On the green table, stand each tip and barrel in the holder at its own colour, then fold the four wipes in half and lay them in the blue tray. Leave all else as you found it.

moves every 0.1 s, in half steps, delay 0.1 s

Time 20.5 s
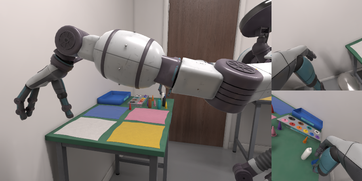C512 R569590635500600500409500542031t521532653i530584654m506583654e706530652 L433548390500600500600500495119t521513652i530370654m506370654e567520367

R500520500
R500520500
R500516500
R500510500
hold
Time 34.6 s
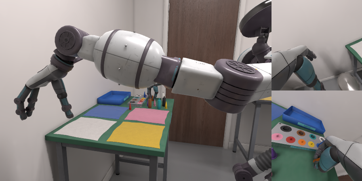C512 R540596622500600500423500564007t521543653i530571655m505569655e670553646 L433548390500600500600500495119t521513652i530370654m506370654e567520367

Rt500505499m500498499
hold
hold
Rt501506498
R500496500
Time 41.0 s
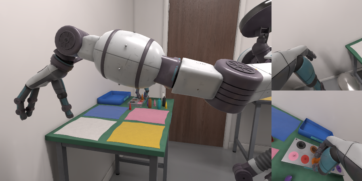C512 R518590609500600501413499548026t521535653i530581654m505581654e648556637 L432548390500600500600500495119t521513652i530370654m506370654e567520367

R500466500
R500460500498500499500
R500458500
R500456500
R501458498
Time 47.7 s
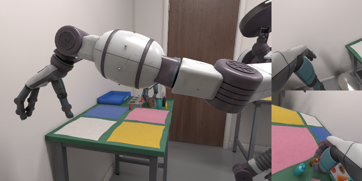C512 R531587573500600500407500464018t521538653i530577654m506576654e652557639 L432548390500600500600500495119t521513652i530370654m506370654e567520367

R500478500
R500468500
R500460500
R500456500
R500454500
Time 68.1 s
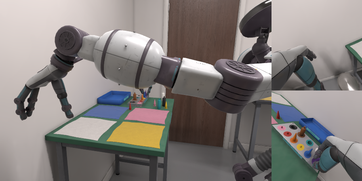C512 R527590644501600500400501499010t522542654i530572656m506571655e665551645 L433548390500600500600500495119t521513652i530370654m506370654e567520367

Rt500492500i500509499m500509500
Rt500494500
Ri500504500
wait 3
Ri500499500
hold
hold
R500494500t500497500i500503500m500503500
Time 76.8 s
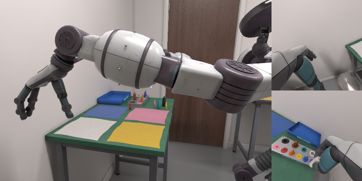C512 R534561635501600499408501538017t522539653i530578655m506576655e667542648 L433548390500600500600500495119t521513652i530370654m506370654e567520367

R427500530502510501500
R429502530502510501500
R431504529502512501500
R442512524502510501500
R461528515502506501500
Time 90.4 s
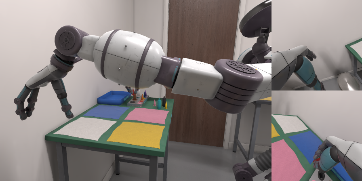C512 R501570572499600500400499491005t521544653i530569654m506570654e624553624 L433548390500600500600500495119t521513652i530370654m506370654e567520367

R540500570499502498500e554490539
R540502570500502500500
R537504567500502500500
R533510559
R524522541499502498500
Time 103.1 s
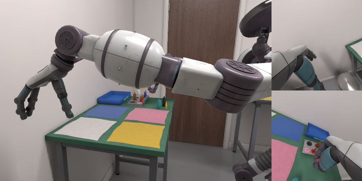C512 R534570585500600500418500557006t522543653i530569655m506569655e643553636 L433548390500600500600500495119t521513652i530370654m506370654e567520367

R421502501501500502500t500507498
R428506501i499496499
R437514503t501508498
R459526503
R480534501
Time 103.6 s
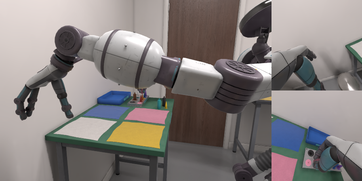C512 R514571585501600500418501557006t522543653i530569655m506569655e630554628 L432548390500600500600500495119t521513652i530370654m506370654e567520367

R492536500t500507498i500495498e506512500
R498536501t500505498i500497498m500498499e509510502
R501536502e511512501
R500534500i500497499
R500526500
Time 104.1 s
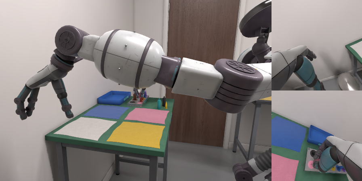C512 R511580586500600500417500556006t522543653i530569654m506569655e630557627 L433548390500600500600500495119t521513652i530370654m506370654e567520367

R500520500
R500510500
hold
hold
R500502500
R500506500
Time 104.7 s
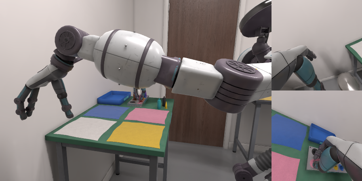C512 R511585585500600500417500556006t522543653i530569655m505569655e631559627 L433548390500600500600500495119t521513652i530370654m506370654e567520367

R500508500
R502510499
R502512499
R500512500
R500512500
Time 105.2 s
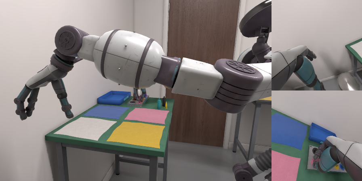C512 R512587585500600500417500556006t522543653i530569655m505569655e632560627 L432548390500600500600500495119t521513652i530370654m506370654e567520367

R500512500
R500510500
R500508500
hold
hold
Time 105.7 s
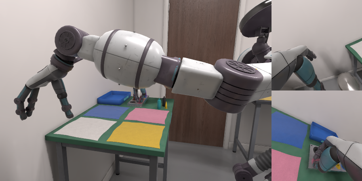C512 R512590585500600500417500556006t522543653i530569655m505569655e632561627 L432548390500600500600500495119t521513652i530370654m506370654e567520367

hold
R500502500t500502500i500498500m500499500
Rt500499500i500499500m500499500
Ri500501500m500501500
hold
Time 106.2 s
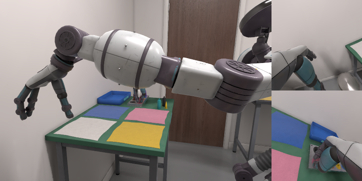C512 R512590585500600500417500556007t522543653i530570655m505570655e632561626 L433548390500600500600500495119t521513652i530370654m506370654e567520367

Rt500499500i500501500m500502500
Ri500502500
Rt500495500i500506500m500506500
Rt500493500i500512499m500509499
Ri500508499
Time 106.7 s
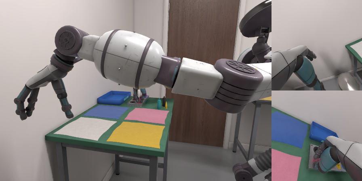C512 R512590585500600500417500556010t522541653i530572655m505572655e632561626 L432548390500600500600500495119t521513652i530370654m506370654e567520367

Rt500498500i500504500m500504500
hold
hold
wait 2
R500492500t500496500i500503500m501504500
R500484500t500494500i500506500m501506500
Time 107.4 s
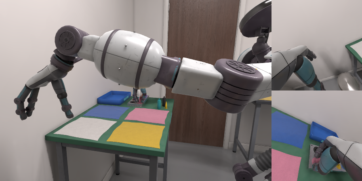C512 R512590585500600500417500556024t522536653i530581655m505580654e632561626 L433548390500600500600500495119t521513652i530370654m506370654e567520367

R500474500m500506500
R500466500
R500460500e491478505
R500458500
R500456500
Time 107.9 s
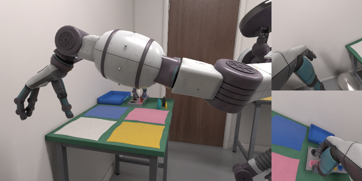C512 R512583585500600500417500556036t522530653i530586655m506587655e631558627 L433548390500600500600500495119t521513652i530370654m506370654e567520367

R504456499
R516458500498498501500
R535464499
R556478499499494498500
R568490498499492498500e548492532
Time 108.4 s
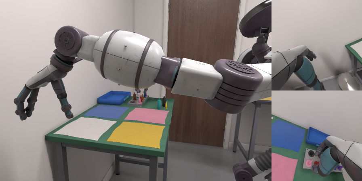C512 R517571585499600500417500555036t522530653i530587655m506587655e631554629 L432548390500600500600500495119t521513652i530370654m506370654e567520367

R574500496500492500500
R576500496500492500500
R576502496499490498500
R576500496499492498500
R576502496499492498500e560488529
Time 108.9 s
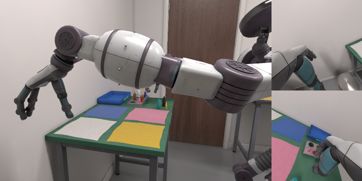C512 R537570584499600500412499548036t522530653i530587655m506587655e646553638 L432548390500600500600500495119t521513652i530370654m506370654e567520367

R574500496499492498500e562484529
R570500497499492498500e559484525
R565502497499492498500
R549508497
R532514497498496499500
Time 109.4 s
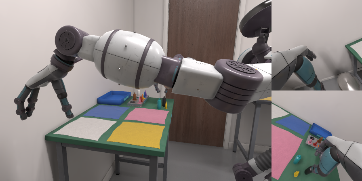C512 R554571583499600501410499543036t522530653i530587655m506587655e663550645 L433548390500600500600500495119t521513652i530370654m506370654e567520367

R516518500
R504516501
R500510500
R500504500
hold
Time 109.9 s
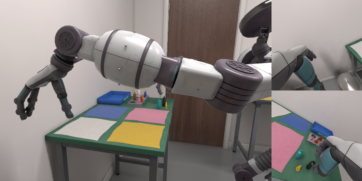C512 R559574583500600499409500541036t522530653i530587655m506587655e668550646 L432548390500600500600500495119t521513652i530370654m506370654e567520367

hold
R500504500
R500510500
R500518500
R501522502501500498500
R501524502
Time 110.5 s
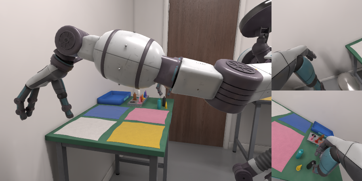C512 R559576583500600499409500541036t522530653i530587655m506587655e669551646 L432548390500600500600500495119t521513652i530370654m506370654e567520367

R500524500
R500524500
R500522500
R500522500
R500520500
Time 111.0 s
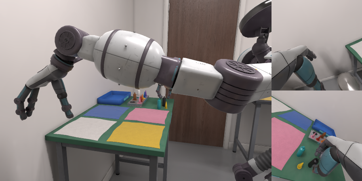C512 R559582583501600500409501541036t522530653i530587655m506587655e670553646 L432548390500600500600500495119t521513652i530370654m506370654e567520367

R500516500
R500512500
hold
R500502500
hold
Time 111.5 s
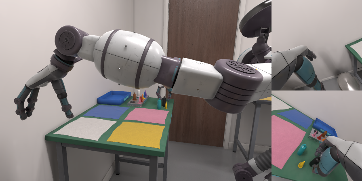C512 R559587583501600500409501541036t522530653i530587655m506587655e671554645 L432548390500600500600500495119t521513652i530370654m506370654e567520367

hold
Rt500503500i500496500m500496500
Rt500505500i500495500m500495500
Ri500495500m500495500
Rt500504500i500495500m500495500
Rt500503500i500495500m500495500
Rt500503500i500495500m500495500
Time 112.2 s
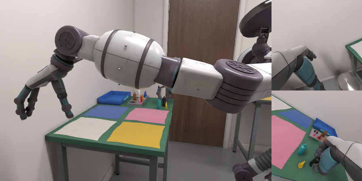C512 R559587583501600500409501541027t522534653i530581655m506582655e671554645 L433548390500600500600500495119t521513652i530370654m506370654e567520367

Rt499503500i500494500m500495500
Rt499499500i500499500m500495500
Rm500495500
Rt500503499i500497499m500500499
Rt501509498i500494498m500500499
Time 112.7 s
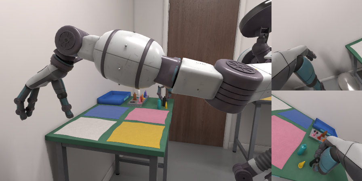C512 R559587583501600500409500541020t521535653i530577655m505574655e671554645 L433548390500600500600500495119t521513652i530370654m506370654e567520367

Rt501507499i500496499m500501499
Ri500496499m500499499
hold
hold
R500492500i499495499
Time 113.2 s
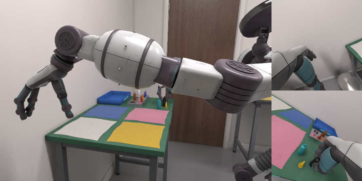C512 R559587583501600500409501541018t521537653i530576655m505575654e671554645 L433548390500600500600500495119t521513652i530370654m506370654e567520367

R500484500t501506499e497488503
R500472500
R500464500
R500460500
R500456500
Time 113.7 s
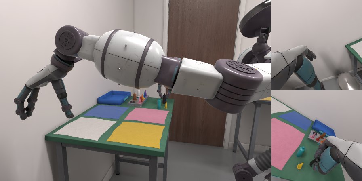C512 R559581583501600500409500541018t522537653i530576655m505575654e669552646 L433548390500600500600500495119t521513652i530370654m506370654e567520367

R500454500
R500456500i500494498
R500456500
R498456501501500502500t500507498
R488456501
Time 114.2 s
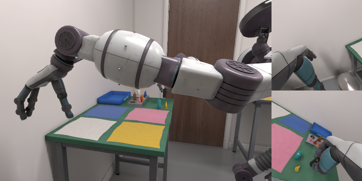C512 R559569583500600500409500541018t522537653i530575655m505575654e666549646 L432548390500600500600500495119t521513652i530370654m506370654e567520367

R474460503500502500500e467488494
R452474507499510498500e449494487
R434490510500516500500
R424500510500516500500
R423500513502514499500t501508498i500494498m501498500
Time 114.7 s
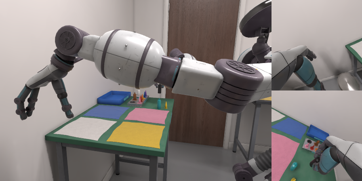C512 R549561585500600500412500547018t521537653i530575655m505575654e655548643 L433548390500600500600500495119t521513652i530370654m506370654e567520367

R425498512502514501500
R426500510501514502500
R424500510501516502500e442498470
R423502513501516502500e442494468
R423500513502514501500e443494468
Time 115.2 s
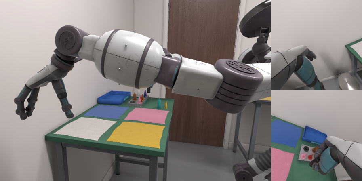C512 R527561588501600499420501560018t521537653i530575655m506575655e638549635 L433548390500600500600500495119t521513652i530370654m506370654e567520367

R422500511502514501500e442496464
R422500511501514502500e444494463
R425502512501514502500e446492463
R430504511502516501500e451492464
R438508509503514503500
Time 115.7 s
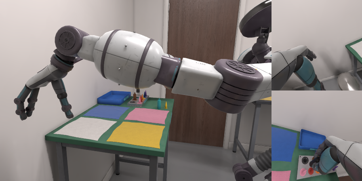C512 R506561592501600499429501570018t521537653i530575655m506575655e623547625 L432548390500600500600500495119t521513652i530370654m506370654e567520367

R454520506501508504500
R474534505501504502500t502508498
R490538503
R497536503
R501532502
